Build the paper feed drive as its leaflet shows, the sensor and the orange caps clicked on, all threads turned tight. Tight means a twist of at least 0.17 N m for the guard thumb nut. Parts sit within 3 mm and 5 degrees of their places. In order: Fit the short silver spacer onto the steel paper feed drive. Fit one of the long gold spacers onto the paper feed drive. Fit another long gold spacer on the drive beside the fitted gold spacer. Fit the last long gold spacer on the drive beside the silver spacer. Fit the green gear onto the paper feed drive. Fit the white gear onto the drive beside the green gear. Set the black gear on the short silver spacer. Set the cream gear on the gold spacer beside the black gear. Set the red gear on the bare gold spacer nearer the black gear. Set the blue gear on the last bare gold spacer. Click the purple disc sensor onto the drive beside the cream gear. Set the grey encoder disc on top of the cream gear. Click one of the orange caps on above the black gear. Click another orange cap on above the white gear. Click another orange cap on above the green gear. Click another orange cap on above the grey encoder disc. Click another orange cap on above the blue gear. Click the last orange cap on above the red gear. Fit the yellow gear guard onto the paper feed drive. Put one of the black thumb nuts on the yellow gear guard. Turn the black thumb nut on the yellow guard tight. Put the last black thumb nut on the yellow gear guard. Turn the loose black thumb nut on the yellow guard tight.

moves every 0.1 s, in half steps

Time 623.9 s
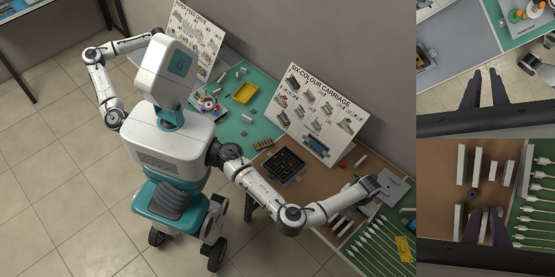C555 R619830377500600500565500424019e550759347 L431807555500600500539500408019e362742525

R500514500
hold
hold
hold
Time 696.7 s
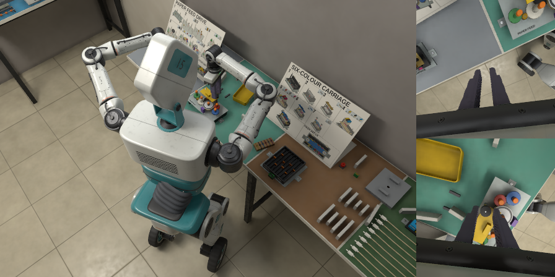C555 R492815532500600500448500414031e542756477 L431807555500600500539500408019e362741524

R500460500
R500472500
R500484500
hold
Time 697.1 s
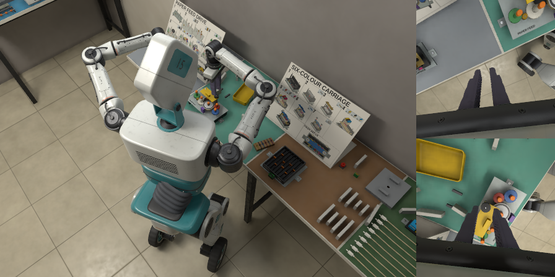C555 R492808532500600500448500414031e542753477 L431807555500600500539500408019e362741524

hold
hold
B500500503
B500500509
B500500519
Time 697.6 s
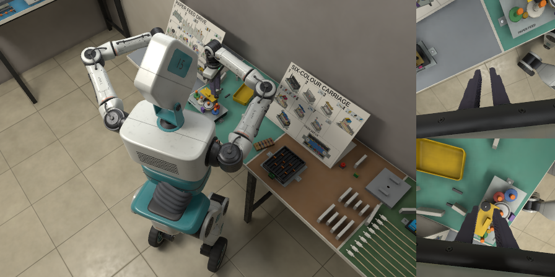C555 R491808532500600500449500414031e541753478 L429807555500600500540500408019e361741523

B500500529
R498500500 L498500500 B500500538
B500500547
R498500500 L498500500 B500500555
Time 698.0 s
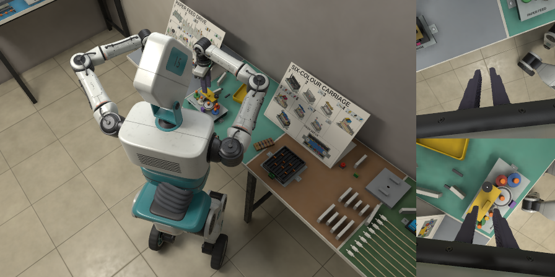C555 R478808537500600500460500409031e534753489 L414807553500600500550500413019e350742513

L498500498 B500500561
R498500498 L498500498 B500500567
B500500572
B500500575
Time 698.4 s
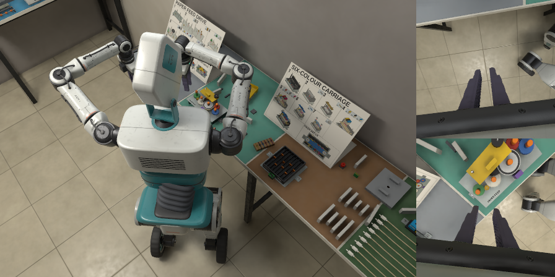C555 R454808541500600500479500402031e518753505 L388807544500600500567500425019e333742492

B500500577
B500500579
B500500579
B500500577
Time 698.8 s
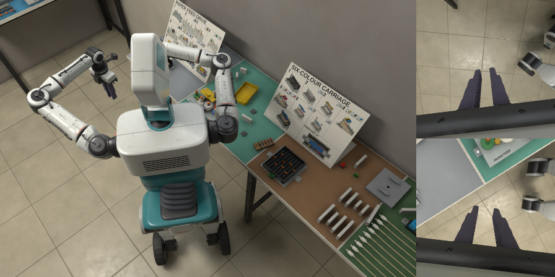C555 R425808540500600500503500400031e496753521 L360807527500600500583500444019e319742463

B500500573
L500500500 B500500569
B500500565
B500500559
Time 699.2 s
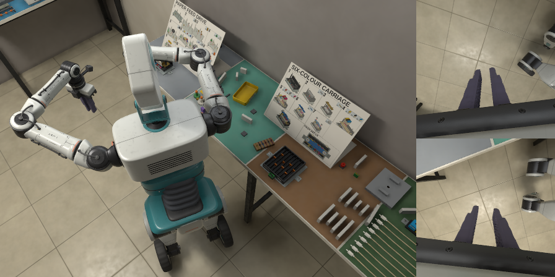C555 R400808533501600500525500403031e473753530 L339807506500600500593500463019e314742435

B500500551
B500500542
R500500502 L502500502 B500500534
B500500525
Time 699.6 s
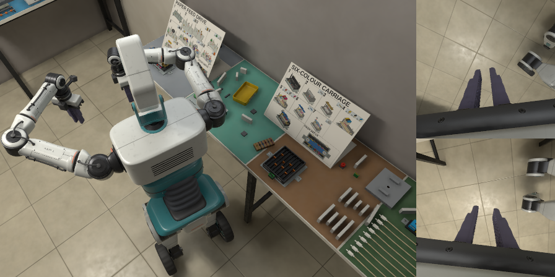C555 R385808526500600500538500407031e458753533 L329807491500600500597500476019e313742417

L500500502 B500500515
R502500502 L500500502
hold
hold
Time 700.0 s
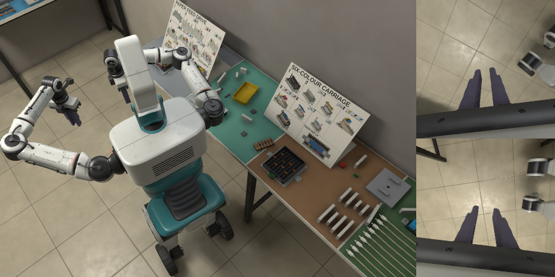C555 R382808524500600500540500408031e456753533 L327807488500600500598500478019e313742414

hold
R502500500
R513500504
R528498507500498500509
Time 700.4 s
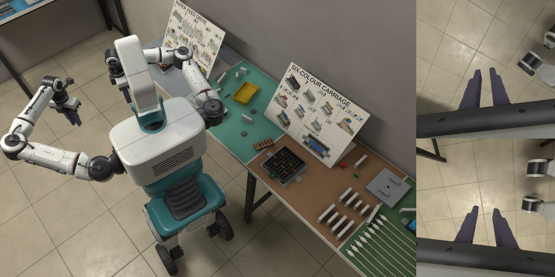C555 R384808525500600500540500408031e457753534 L327807488500600500598500478019e313742414

R554498514503492495500e544486516
R580500521506484489500e558468515
R597500525507476486500e568460513
R606498528507472484500e574470512
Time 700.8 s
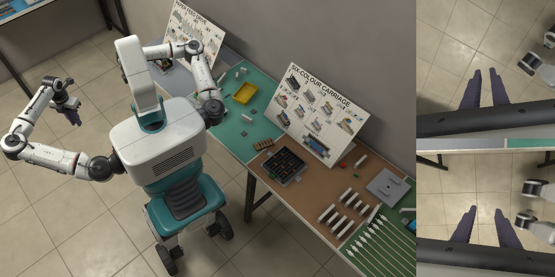C555 R402808530507600506553501415040e469747537 L327807488500600500598500478019e313742414

R608498529509472482500e575470507
R610500529511472482500e576468501
R608498529511472484500e580480500
R608498531511472485500e584494499
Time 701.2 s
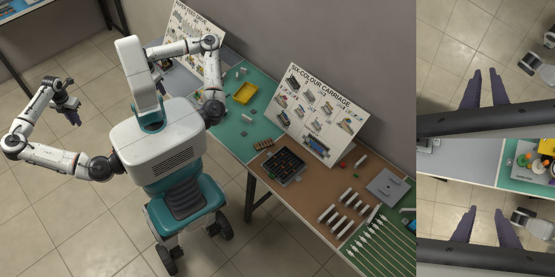C555 R426808536516597517570501429040e487742538 L327807488500600500598500478019e313742414

R608498531513470485500
R606498532515470485500
R603496534516472487500
R603498536514472489500
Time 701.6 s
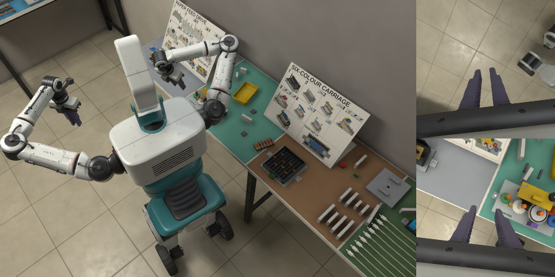C555 R450807544519593532584501446040e508743536 L327807488500600500598500478019e313742414

R602498541516472489500
R600496543516472489500
R597496548516472491500
R594498552519472492500
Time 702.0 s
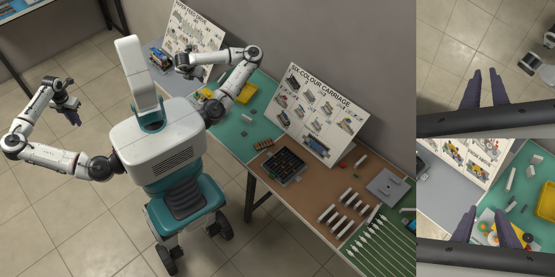C555 R472807554516587547594501467040e533751527 L327807488500600500598500478019e313742414

R593498557519472492500
R590496559517472494500
R586496562518472496500
R583496567520472496500
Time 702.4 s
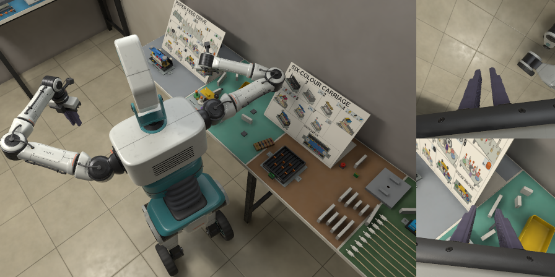C555 R491806568507579561599501488040e554765506 L327807488500600500598500478019e313742414

R581496569520472496500e554560391
R579496570520470498500e535558399
R574494575520470500500
R568494582521472502500
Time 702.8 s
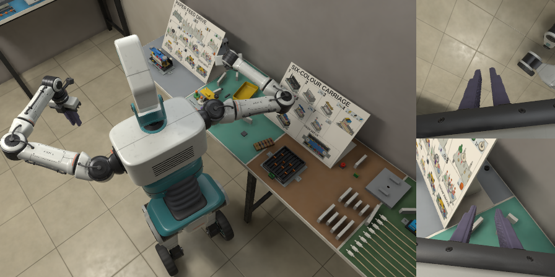C555 R508806584493570571599500510040e563776485 L327807488500600500598500478019e313742414

R553494591519472502500
R538496598519470502500e499504504
R515496605519470504500e493494534
R495496607520470506500e488484551
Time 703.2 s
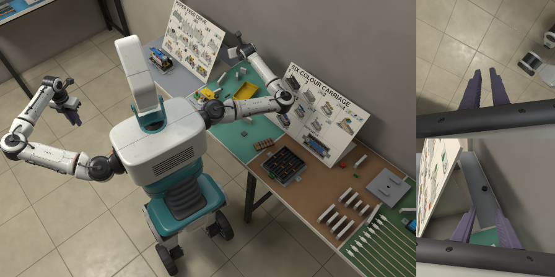C555 R515805603477561576596500530040e563776485 L327807488500600500598500478019e313742414

R481508600518472509500e484476560
R478520592518474509500e479472566
R482542575511484506500e475478560
R488558553e477474556
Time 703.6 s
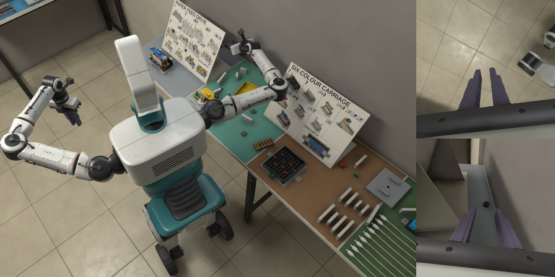C555 R511812623459550576588500547040e559771498 L327807488500600500598500478019e313742414

R494554530e485474536
R496542513
R497522505
hold
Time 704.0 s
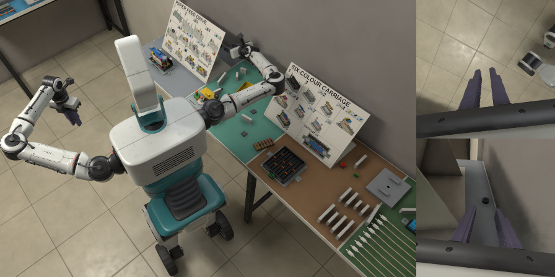C555 R511820626460550577589500546040e556768503 L327807488500600500598500478019e313742414

hold
hold
R494504509
R489510516502502500500
R486514523
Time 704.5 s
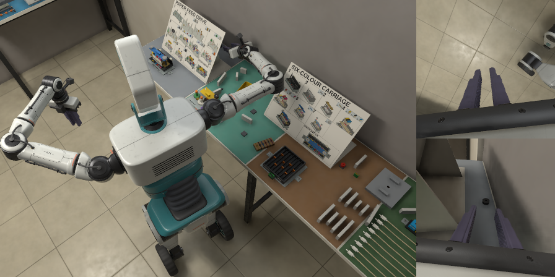C555 R509821628460550577589500546040e555767506 L327807488500600500598500478019e313742414

R485516526
R483518528
R485520527
R485518527
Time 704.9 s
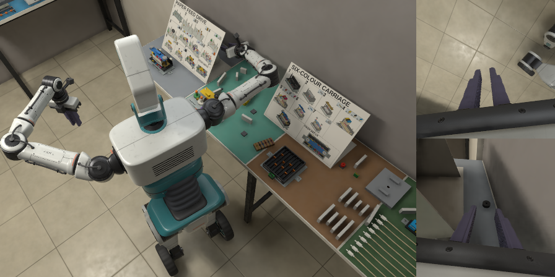C555 R506824634460549577589500546040e549765513 L327807488500600500598500478019e313742414

R485518527
R487518529
R487518529
R485518527
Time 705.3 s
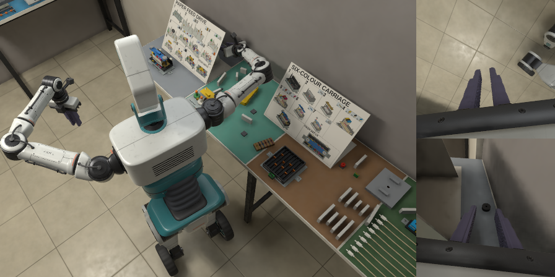C555 R503828640460549577589500546040e543766520 L327807488500600500598500478019e313742414

R485518527
R487518527
R487518527
R487518529
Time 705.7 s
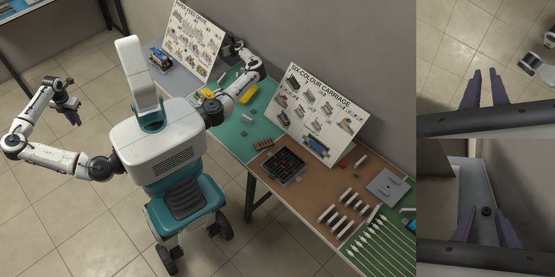C555 R500832646460549577589500546040e537770525 L327807488500600500598500478019e313742414

R487518527
R488516523
R491510516
R496506509
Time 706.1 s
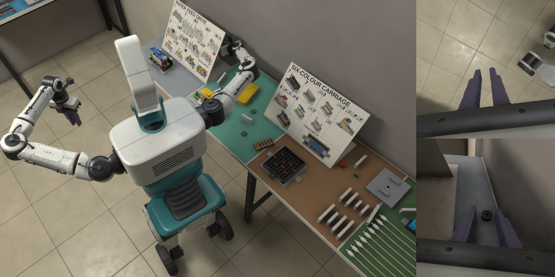C555 R497836651460549577589500546040e530774529 L327807488500600500598500478019e313742414

hold
hold
R502500500498500500460
hold
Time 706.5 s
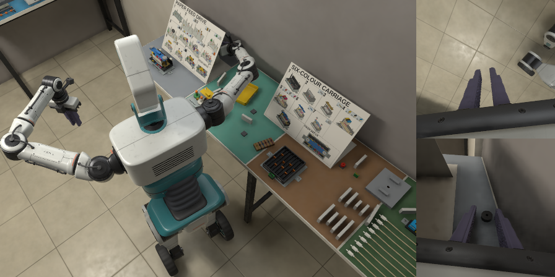C555 R497836651460550577589500546040e529774530 L327807488500600500598500478019e313742414

hold
hold
hold
hold
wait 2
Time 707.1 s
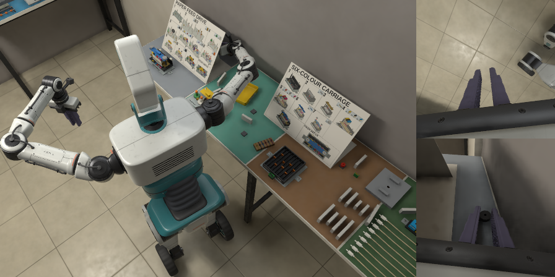C555 R497836651460550577589500546023e529774530 L327807488500600500598500478019e313742414

R504494489
R510486478
R516476468
R519472462500500500500
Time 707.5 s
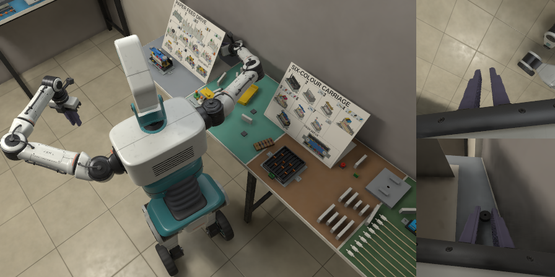C555 R499833647461550577589500545023e535771526 L327807488500600500598500478019e313742414

R522472457
R522472457
R522472457
R522472455
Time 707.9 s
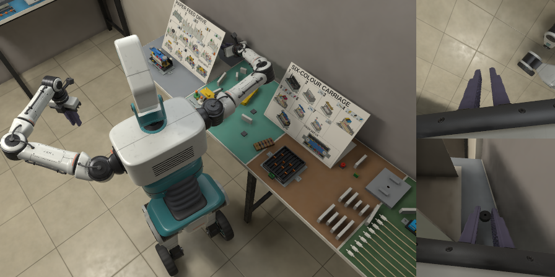C555 R504827638461550577589500545023e546765517 L327807488500600500598500478019e313742414

R522472455
R520472457
R517464462
R514452469
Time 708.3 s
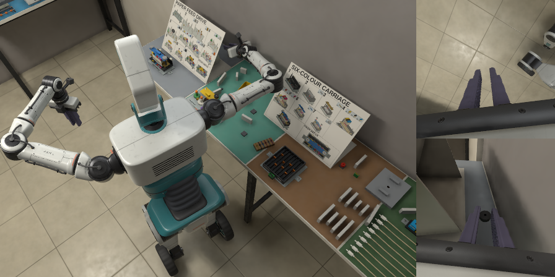C555 R509819627461550577589500545023e554767506 L327807488500600500598500478019e313742414

R506446470e523508463
R497446466500496500500e521504463
R490460441500486500500
R483478414500474500500
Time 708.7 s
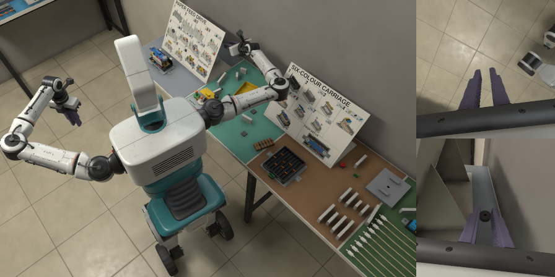C555 R508809616456550574586500551023e559769497 L327808488500600500598500478019e313742414

R478488400500466500500
R475496397500462500500e516538438
R471498396500462502500e511542441
R467500396500460502500e506534450
